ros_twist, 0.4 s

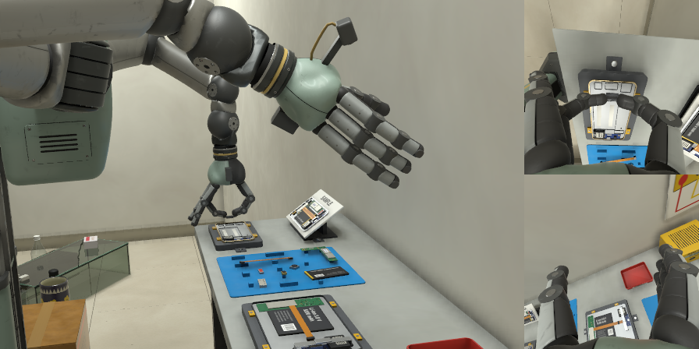R 441 -485 1189, 86 -9 -50, -29 -90 -33, 126, tips 0 -75 145, 23 74 147, 0 74 147, -23 74 147. L 415 301 887, 1 -1 -100, 99 -11 2, 12, tips 0 16 129, 23 -92 138, 0 -14 130, -23 -88 140. Base. Camera 82 -1180 1298, 27 94 -20, 96 -28 -4

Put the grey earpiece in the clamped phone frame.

right_twist: {linear: {x: 0.000, y: 0.001, z: 0.000}, angular: {x: 0.00, y: 0.00, z: 0.00}}
right_gripper: {position: 0.126}
right_thumb: {thumb_x: 0.000, thumb_y: 0.000, thumb_z: 0.000}
right_index: {index_x: 0.000, index_y: 0.000, index_z: 0.000}
right_middle: {middle_x: 0.000, middle_y: 0.000, middle_z: 0.000}
right_ring: {ring_x: 0.000, ring_y: 0.000, ring_z: 0.000}
left_twist: {linear: {x: -0.002, y: 0.007, z: -0.024}, angular: {x: 0.01, y: 0.02, z: 0.00}}
left_gripper: {position: 0.000}
left_thumb: {thumb_x: 0.000, thumb_y: 0.000, thumb_z: 0.000}
left_index: {index_x: 0.000, index_y: 0.000, index_z: 0.000}
left_middle: {middle_x: 0.000, middle_y: 0.000, middle_z: 0.000}
left_ring: {ring_x: 0.000, ring_y: 0.000, ring_z: 0.000}
cmd_vel: {linear: {x: 0.000, y: 0.000}, angular: {z: 0.000}}
